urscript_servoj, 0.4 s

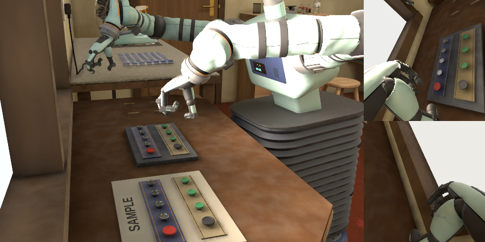R joints 100 58 -57 86 100 -84 52, 679 -135 164, 0 0 -100, 91 42 0, 34, tips 12 8 93, 13 71 94, 6 36 62. L joints 110 87 -88 96 136 -59 -11, 602 267 128, 0 1 -100, -61 79 0, 25, tips 13 -13 91, 13 -66 91, 5 -36 62. Torso joints 102. Base. Camera 926 990 406, -40 -85 -34, -91 42 0
servoj([1.7520, 1.0056, -1.0014, 1.4997, 1.7386, -1.4638, 0.8996]) # right
rq_move(149) # right
set_thumb([0.012, 0.008, 0.093]) # right
set_index([0.013, 0.071, 0.094]) # right
set_middle([0.006, 0.036, 0.062]) # right
servoj([1.9213, 1.5147, -1.5373, 1.6826, 2.3691, -1.0262, -0.1918]) # left
rq_move(175) # left
set_thumb([0.013, -0.013, 0.091]) # left
set_index([0.013, -0.066, 0.091]) # left
set_middle([0.005, -0.036, 0.062]) # left
set_torso([0.102])
set_base([0.000, 0.000, 0.0000])

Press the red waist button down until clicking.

halt
